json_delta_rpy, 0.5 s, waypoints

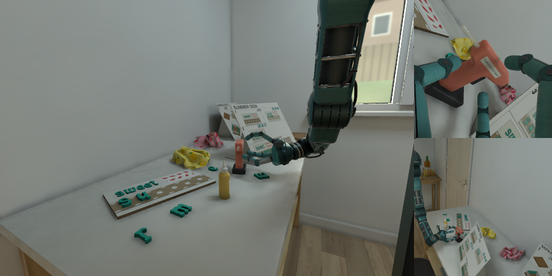R 341 -271 97, 100 6 2, 4 -89 45, 68, tips 0 -43 151, 36 21 151, -36 21 151. Base. Camera 110 451 287, 49 -85 -19, -87 -49 -3

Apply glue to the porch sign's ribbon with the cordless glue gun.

{"arm": {"position": {"x": 33.7, "y": 0.1, "z": 0.3}, "rotation": {"roll": -0.1, "pitch": 0.2, "yaw": 6.9}, "grip": 0.47, "thumb": {"thumb_x": 0.0, "thumb_y": -0.4, "thumb_z": -0.2}, "index": {"index_x": 0.7, "index_y": 0.8, "index_z": -0.3}, "middle": {"middle_x": -0.7, "middle_y": 0.8, "middle_z": -0.3}}}
